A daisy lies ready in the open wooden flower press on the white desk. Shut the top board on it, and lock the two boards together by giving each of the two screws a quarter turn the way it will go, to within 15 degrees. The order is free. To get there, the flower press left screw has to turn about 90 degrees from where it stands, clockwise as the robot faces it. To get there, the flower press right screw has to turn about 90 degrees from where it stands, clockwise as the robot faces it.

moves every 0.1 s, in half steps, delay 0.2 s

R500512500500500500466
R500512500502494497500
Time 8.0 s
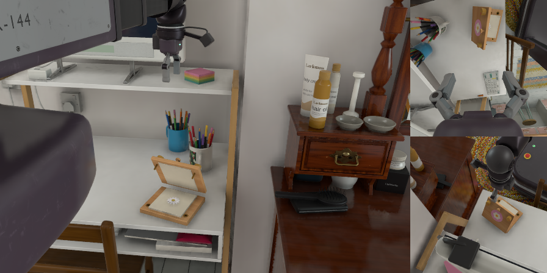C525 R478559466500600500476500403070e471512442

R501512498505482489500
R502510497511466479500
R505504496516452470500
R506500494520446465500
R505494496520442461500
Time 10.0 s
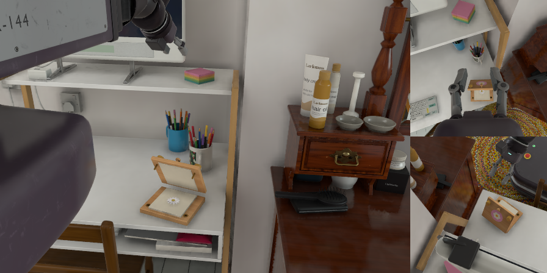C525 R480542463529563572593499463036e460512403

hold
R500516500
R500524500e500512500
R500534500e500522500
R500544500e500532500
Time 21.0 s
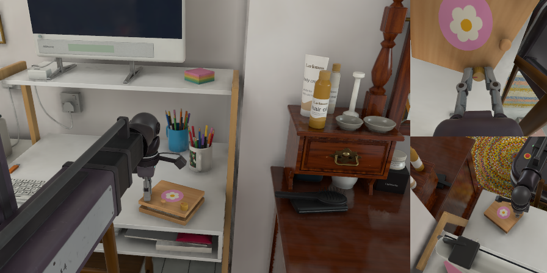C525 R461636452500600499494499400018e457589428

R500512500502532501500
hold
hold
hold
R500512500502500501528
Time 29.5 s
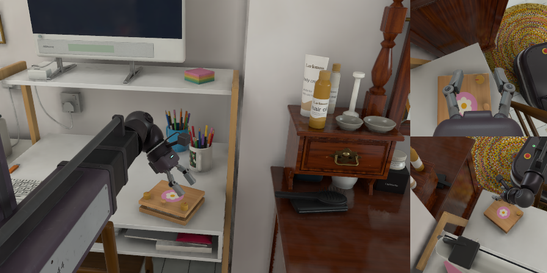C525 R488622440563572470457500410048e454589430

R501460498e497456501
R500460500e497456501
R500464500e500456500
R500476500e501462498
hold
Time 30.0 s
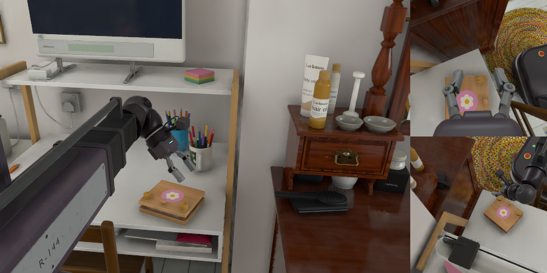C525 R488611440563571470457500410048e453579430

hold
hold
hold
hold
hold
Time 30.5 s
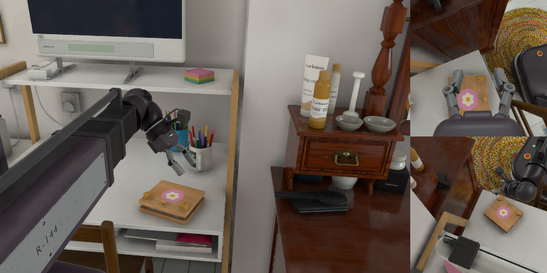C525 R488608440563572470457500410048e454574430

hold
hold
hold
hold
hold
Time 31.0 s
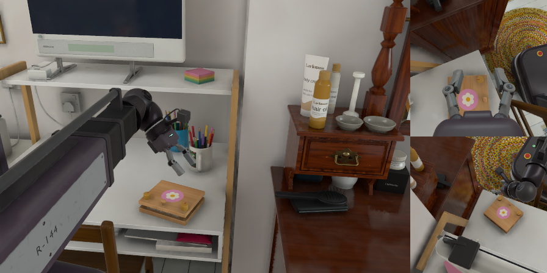C525 R488608440563572470457500410048e454574430

hold
hold
hold
hold
hold
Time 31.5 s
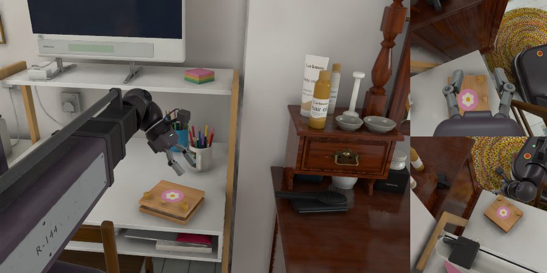C525 R488608440563572470457500410048e454574430

done
